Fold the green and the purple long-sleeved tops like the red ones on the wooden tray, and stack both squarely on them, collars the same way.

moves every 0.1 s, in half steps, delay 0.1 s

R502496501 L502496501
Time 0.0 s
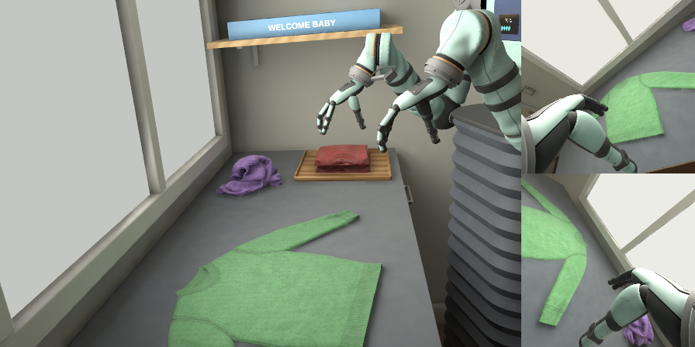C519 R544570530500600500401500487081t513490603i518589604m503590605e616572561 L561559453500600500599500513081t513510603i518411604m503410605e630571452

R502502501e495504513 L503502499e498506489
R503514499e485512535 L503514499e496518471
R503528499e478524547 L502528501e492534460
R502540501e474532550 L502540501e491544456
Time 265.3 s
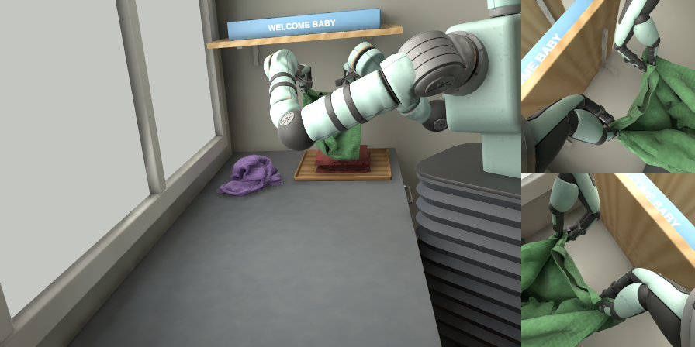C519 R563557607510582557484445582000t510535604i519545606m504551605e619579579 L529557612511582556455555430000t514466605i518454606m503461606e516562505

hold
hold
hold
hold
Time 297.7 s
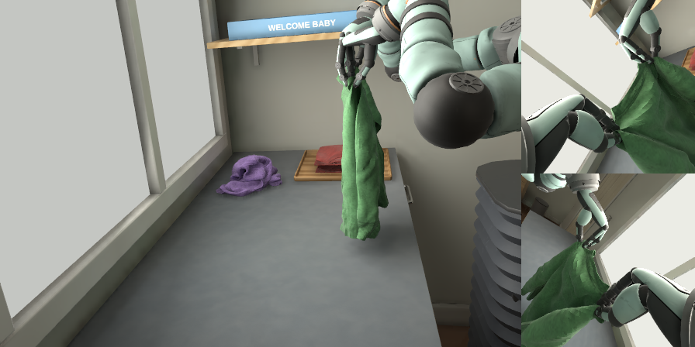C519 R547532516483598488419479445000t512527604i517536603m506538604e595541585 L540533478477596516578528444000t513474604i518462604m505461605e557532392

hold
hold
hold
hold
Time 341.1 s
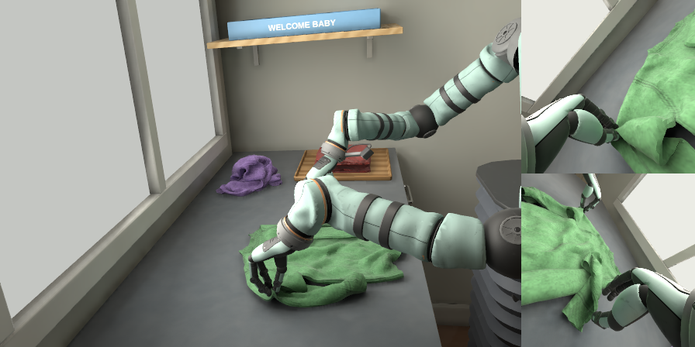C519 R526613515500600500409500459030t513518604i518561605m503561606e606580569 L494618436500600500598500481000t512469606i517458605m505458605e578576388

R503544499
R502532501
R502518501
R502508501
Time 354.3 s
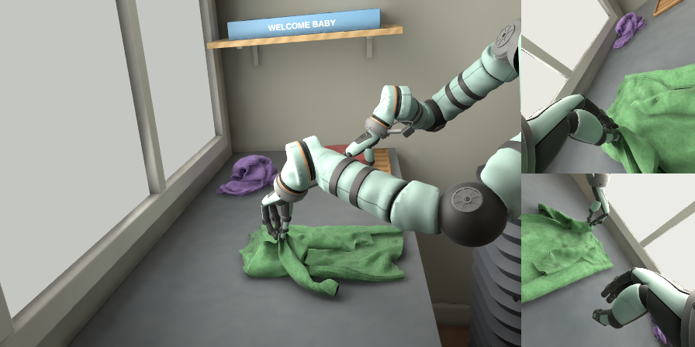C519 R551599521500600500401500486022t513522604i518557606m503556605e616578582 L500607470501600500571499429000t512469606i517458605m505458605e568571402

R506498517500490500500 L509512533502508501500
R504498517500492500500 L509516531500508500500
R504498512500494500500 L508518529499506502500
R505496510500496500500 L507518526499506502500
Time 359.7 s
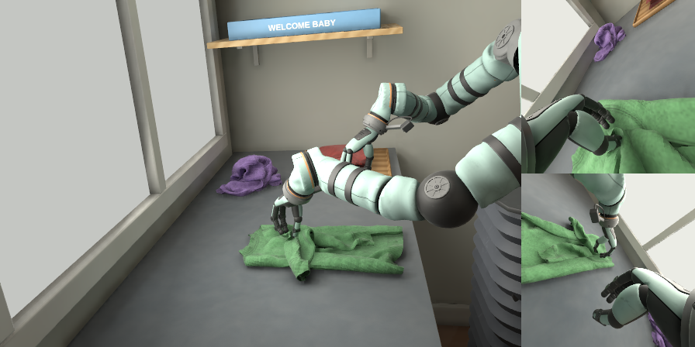C519 R552599527500600500403500476022t513522604i518557606m503556605e621575587 L506620496500600500563500422024t513479604i518442605m503442605e568574422

hold
Lt500499500
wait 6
L503488499t500504500i500496500m500496500
L501476498
L501460496
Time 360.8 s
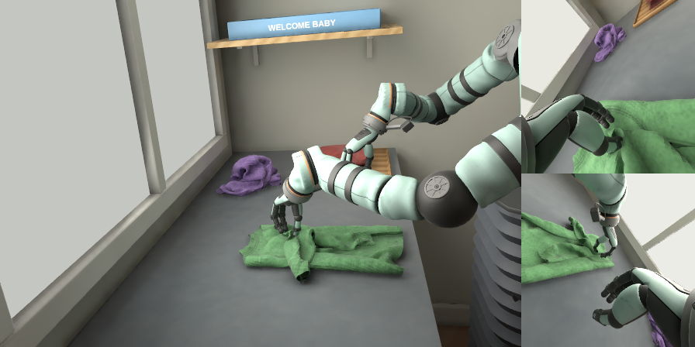C519 R552599527500600500403500476022t513522604i518557606m503556605e621575587 L506618496500600500563500422027t513480604i518440605m504441605e568574422

L501446496
L502448490
L503458482500498500500
L503466465500494500500
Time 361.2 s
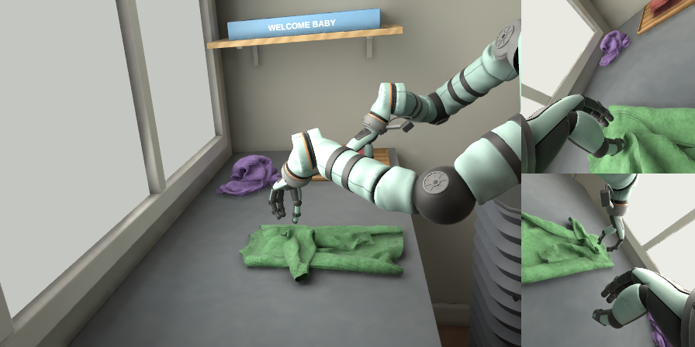C519 R552599527500600500403500476022t513522604i518557606m503556605e621575587 L506608495500600500563500423032t513482604i518438605m504438605e566571420

L505470446500492500500
L507474430500490500500
L509476420500486500500
L510482416501486498500
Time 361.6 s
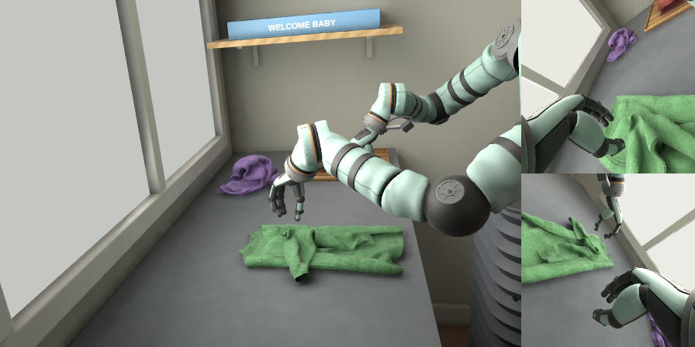C519 R552599527500600500403500476022t513522604i518557606m503556605e621575587 L507603482499600500569500427032t513482604i518438605m504438605e567572410

L510486416501488498500
L513490420498488499500
L515494427498490499500
L516498429500492500500
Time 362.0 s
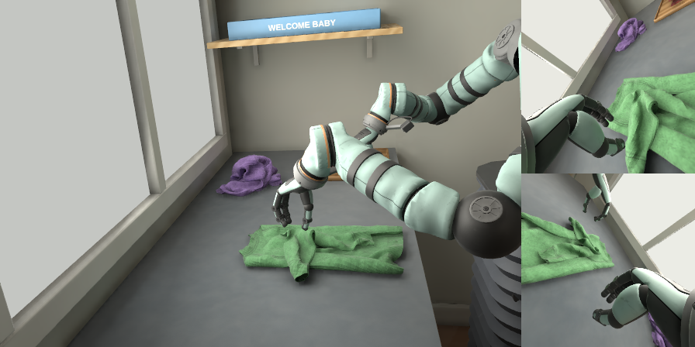C519 R552599526500600500403500476022t513522604i518557606m503556605e621575587 L509600464500600500575500434032t513483604i518438605m504438605e571572395

L517498432500492500500
L521498433500492500500
L524500436499494497500
L522502442499494497500
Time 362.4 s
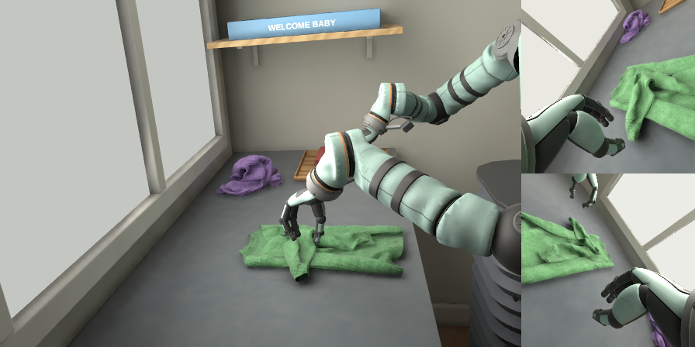C519 R552599526500600500403500476022t513522604i518557606m503556605e621575587 L513600449500600500579500439032t513483604i518438605m504438605e578572382

L521502450500496500500e531502465
L516500463500498500500e524504477
L510500478500498500500
L505500491
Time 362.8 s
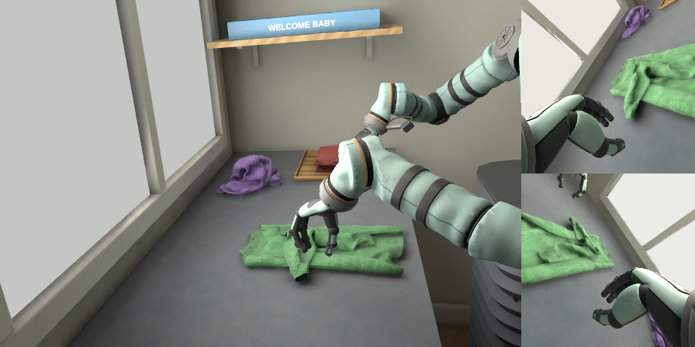C519 R552599526500600500403500476022t513522604i518557606m503556605e621575587 L517601440500600500581500441032t513483604i518438605m504438605e585572373

hold
hold
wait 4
L497500507t500498500
L492502516500502500500t500493499i500504500m500502500
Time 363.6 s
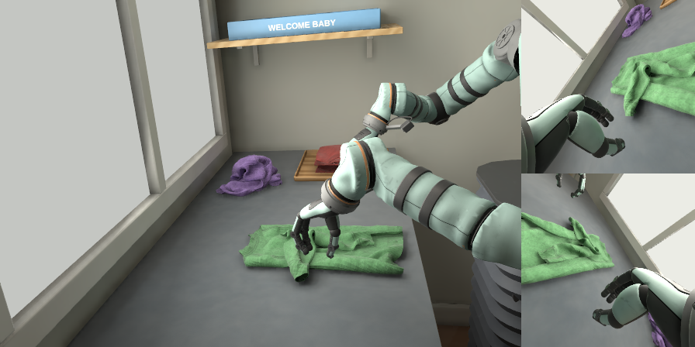C519 R552599526500600500403500476022t513522604i518557606m503556605e621575587 L517601439500600500581500441032t513483604i518438605m504438605e586572373

L484508524500506500500t500498500i500501500m500501500
L479514533500508500500t500501500
L476516536500506500500
L477520532500506500500
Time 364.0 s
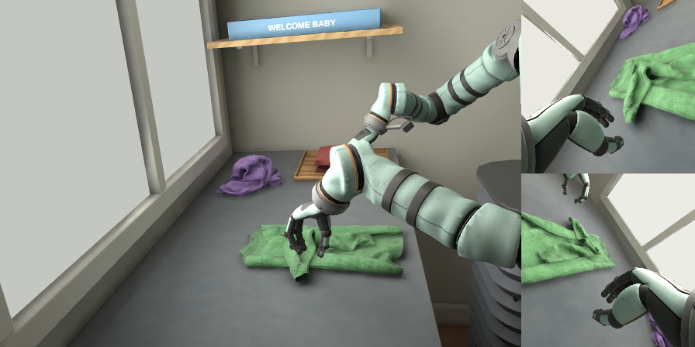C519 R552599526500600500403500476022t513522604i518557606m503556605e621575587 L514603443500600500579500439026t513479604i518440605m504439605e582573378

L481522527499506502500
L484524524499504502500
L490528522
L491528518500502500500
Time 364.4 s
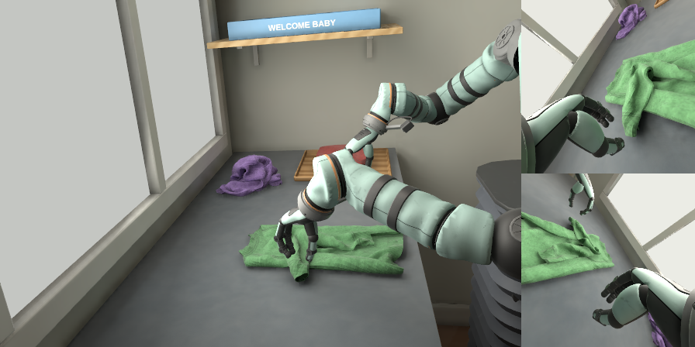C519 R552599526500600500403500476022t513522604i518557606m503556605e621575587 L509609450500600500576499436029t513481604i518439605m504439605e579575385

L495530513
L498532510
L500536506
L500536506
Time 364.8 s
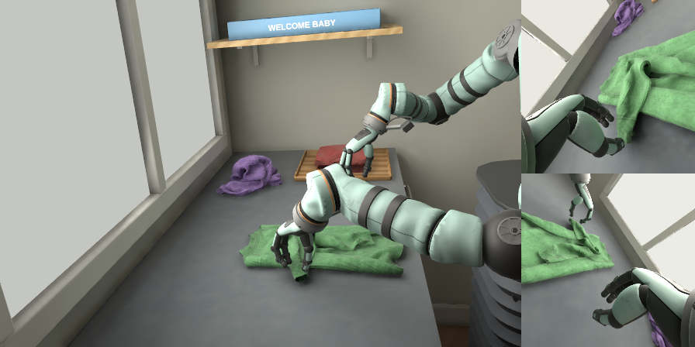C519 R552599527500600500403500476022t513522604i518557606m503556605e621575587 L507617454501600499576499435029t513481604i518439605m504439605e578578389

L500528504
L502516501
L503506499
hold
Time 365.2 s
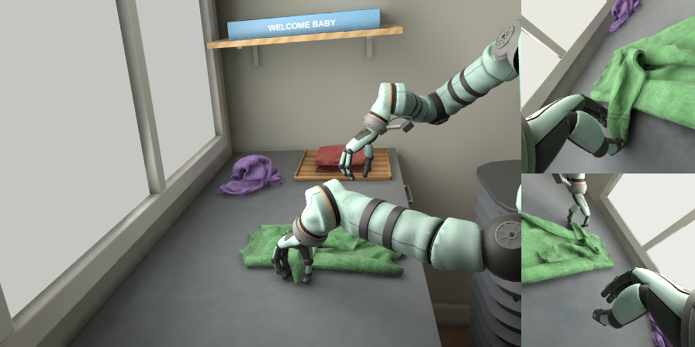C519 R552599527500600500403500476022t513522604i518557606m503556605e621575587 L507624455501600499576499435029t513481604i518439605m504439605e579580392

hold
Lt500496500i500504500m500505500
hold
hold
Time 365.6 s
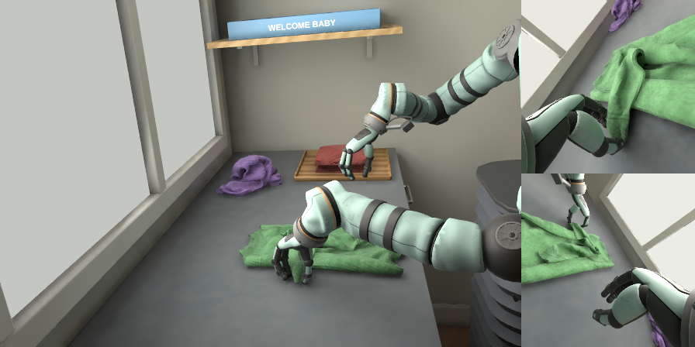C519 R552599527500600500403500476022t513522604i518557606m503556605e621575587 L507624455501600500576499435026t513480604i518441605m504441605e579580392

Lt500497500i500504500m500505500
Lt500497500m500505500
Li500504500m500505500
Lt500497500i500504500m500505500
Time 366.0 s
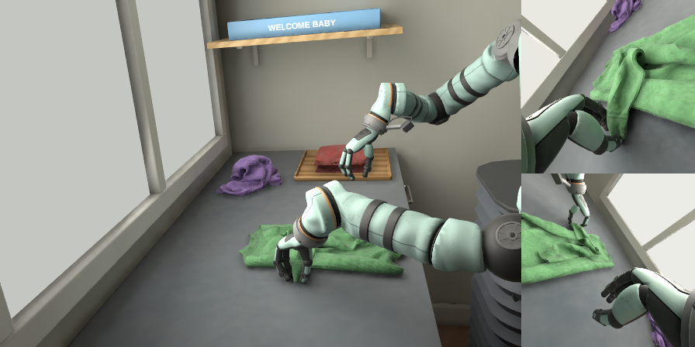C519 R552599527500600500403500476022t513522604i518557606m503556605e621575587 L507624455501600500576499435018t513477604i518444605m504447605e579580391

Lt500497500i500504500m500505500
Lt500496500i500505500m500505500
Lt500496500i500505500m500505500
Lt500496500i500505500m500505500
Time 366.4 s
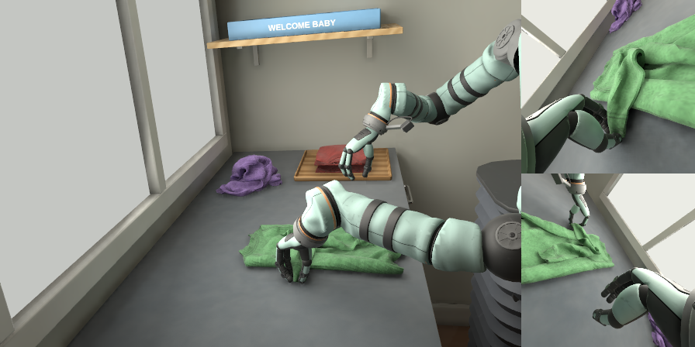C519 R552599527500600500403500476022t513522604i518557606m503556605e621575587 L507624455501600500576499435010t513473604i518448605m504453605e579580391

Lt500496500i500506500m500505500
Lt500496500i500506500m500505500
Lt500496500i500507500m500505500
Lt500495500i500508499
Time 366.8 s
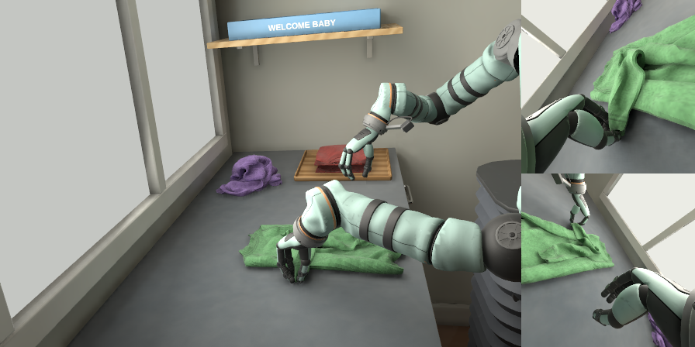C519 R552599527500600500403500476022t513522604i518557606m503556605e621575587 L507624455501600500576499435002t513470605i518453606m504458606e579580391

Lt500494500i500508498
Lt500495499
Lt501488496i499508497m500505497
Lt502480493i498513495m501508496
Lt502475489i497517492m501509495
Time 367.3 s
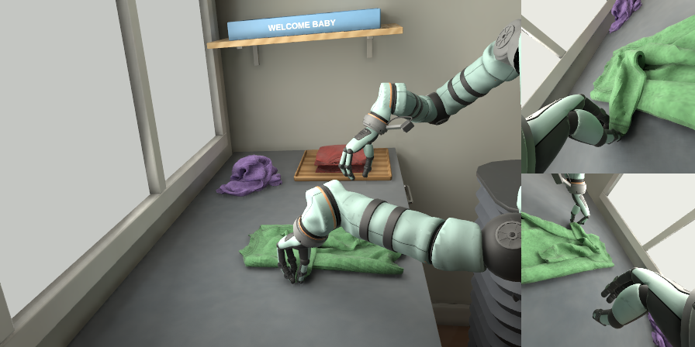C519 R552599527500600500403500476022t513522604i518557606m503556605e621575587 L507624455501600499576499435000t513470605i519457606m503460606e579580391

Li496516493
hold
hold
hold
hold
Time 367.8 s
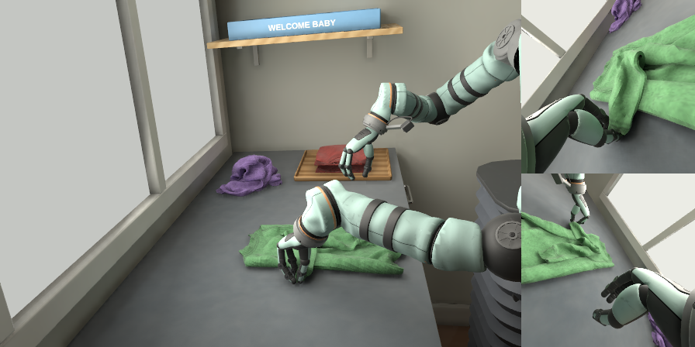C519 R552599527500600500403500476022t513522604i518557606m503556605e621575587 L507624455501600499576499435000t511469605i518458606m502462605e579580392

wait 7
L502494501
L502486501501498503500
L504478501
L506476502500498500500
L506474502500496500500
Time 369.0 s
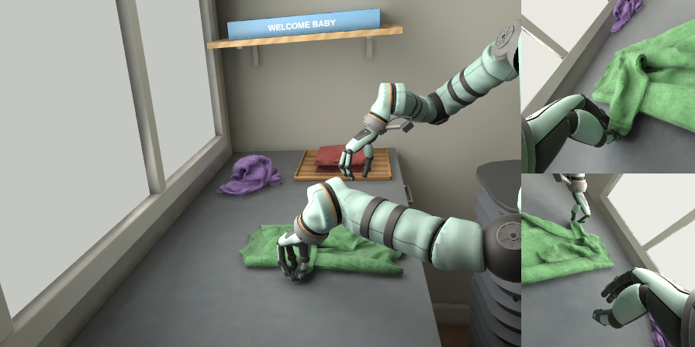C519 R552599526500600500403500476022t513522604i518557606m503556605e621575587 L507622455500600500576500435000t511469605i518458606m502462605e579580391

L506474502
L504478501500498500500
L502482501
L503488499
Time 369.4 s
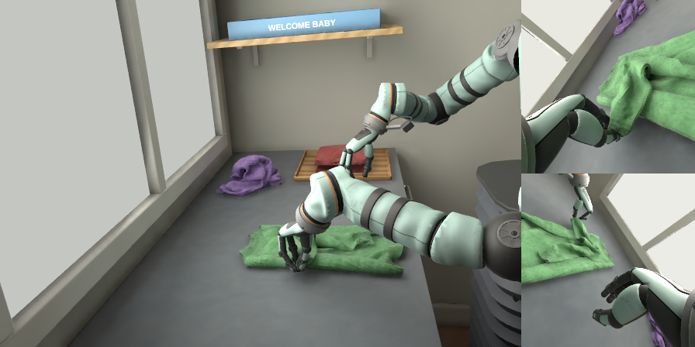C519 R552599526500600500403500476022t513522604i518557606m503556605e621575587 L508617455500600500578500437000t511469605i518458606m502462605e579579390

hold
L502496501
hold
hold
L508492501500496500500
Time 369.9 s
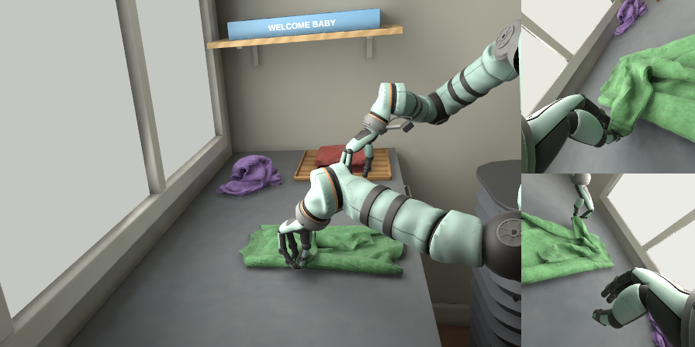C519 R552599526500600500403500476022t513522604i518557606m503556605e621575587 L508616455500600500578500437000t511469605i518458606m502462605e578578390

L516488502500492500500
L531484503500486500500
L542480507500482500500
L547480511500480500500
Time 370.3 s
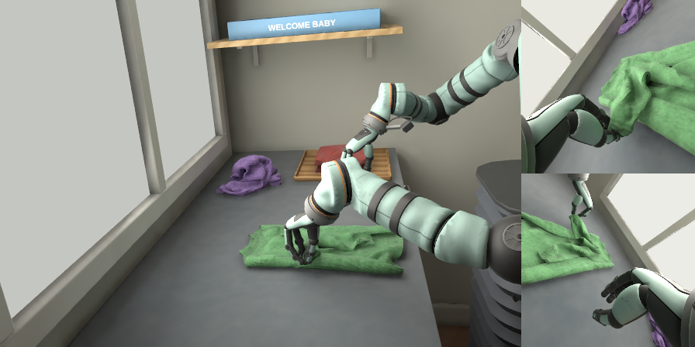C519 R552599526500600500403500476022t513522604i518557606m503556605e621575587 L512614456500600500583500444000t511469605i518458606m502462605e580579389

L549482517500478500500
L548488520500476500500
L546496524498476499500
L544498530499478497500
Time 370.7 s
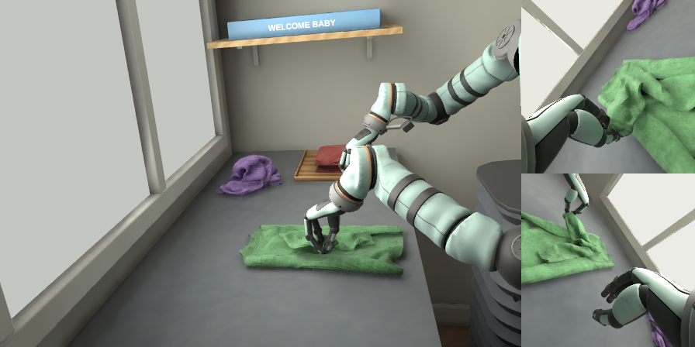C519 R552599526500600500403500476022t513522604i518557606m503556605e621575587 L523611460500600500591500459000t511469605i518458606m502462605e584584390

L543500533501478498500t504476490
L544502536500478500500
L542502535500478500500
L539506532500476500500
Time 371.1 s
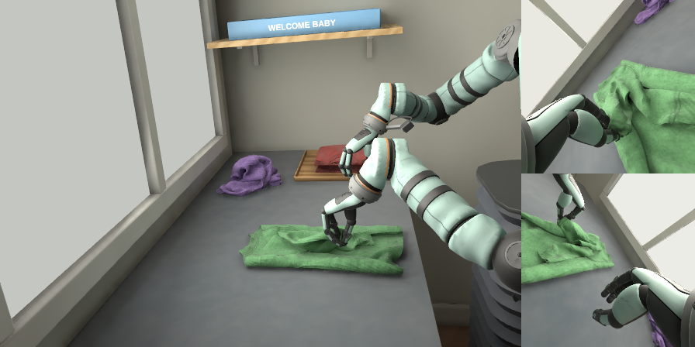C519 R552599527500600500403500476022t513522604i518557606m503556605e621575587 L532612468500600500597500475000t511469605i518458606m502462605e588590398

L537512531500476500500
L534518528500478500500
L529524524499480502500
L523522517499486502500
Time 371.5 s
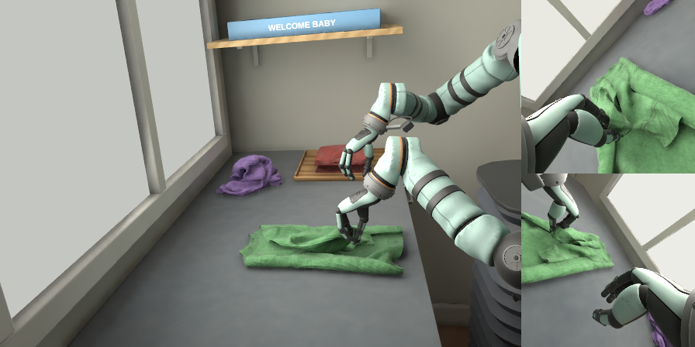C519 R552599527500600500403500476022t513522604i518557606m503556605e621575587 L539615474500600500600500493000t511469605i518458605m502462605e594596408

L514512509500492500500
L507504503
hold
hold
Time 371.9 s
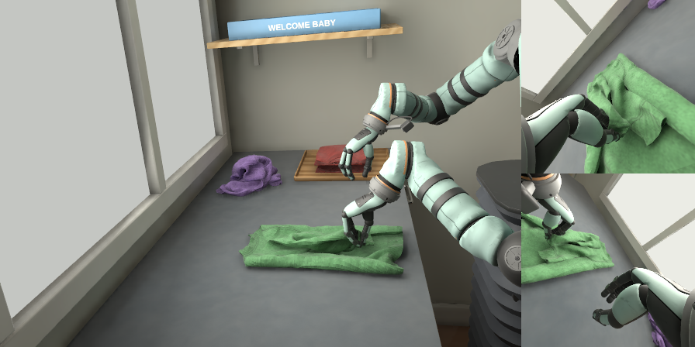C519 R552599527500600500403500476022t513522604i518557606m503556605e621575587 L542618477500600500600500498000t511469605i518458605m502462605e597598412

L501498498
hold
L505500498
L510502497
L512504496
L513506494
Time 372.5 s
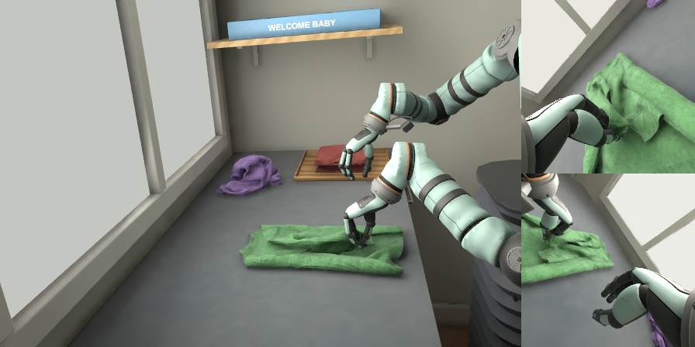C519 R552599527500600500403500476022t513522604i518557606m503556605e621575587 L543619476500600500600500498000t511469605i518458605m502462605e598598412

L512504496
L510502497
L507500498
hold
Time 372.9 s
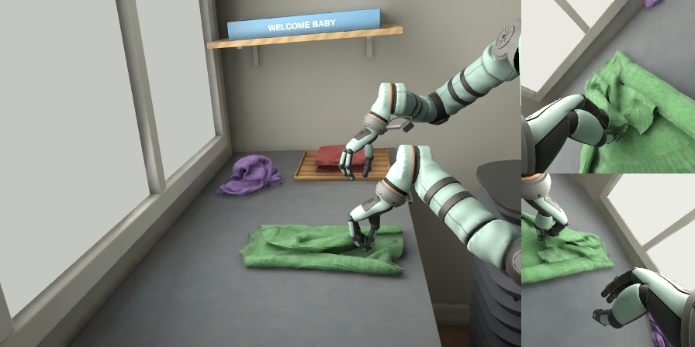C519 R552599527500600500403500476022t513522604i518557606m503556605e621575587 L545621476500600500600500498000t511469605i518458605m502462605e599599411

L501498498
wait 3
Lt503484494i499509496m501501498
Lt502499498i500493500m501489500
Lt502509500i500488500m500484501
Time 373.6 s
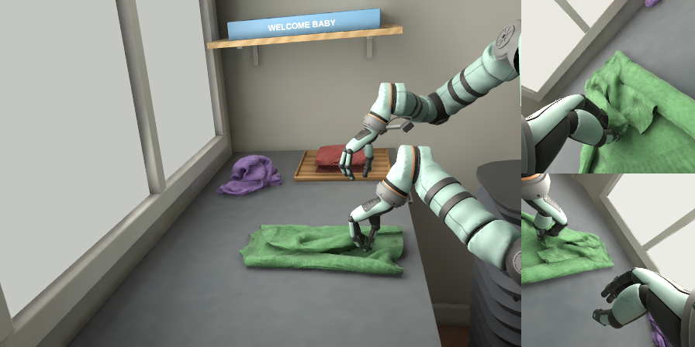C519 R552599527500600500403500476022t513522604i518557606m503556605e621575587 L545621476500600500600500498000t511469605i518458606m502462605e600599411

Lt502512500i499483500m500485500
Lt501512500i499487499m501487500
Lt500505500i500494500m501493500
Li501500500m501497500
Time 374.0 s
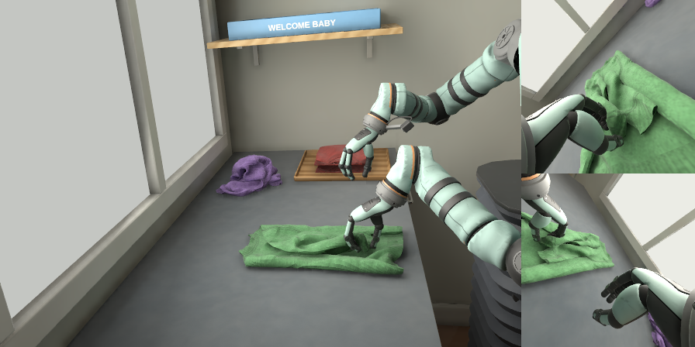C519 R552599527500600500403500476022t513522604i518557606m503556605e621575587 L545621476500600500600500498024t513479604i517441605m503443605e600599411

Li500501500
Li500501500
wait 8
L501498496
hold
hold
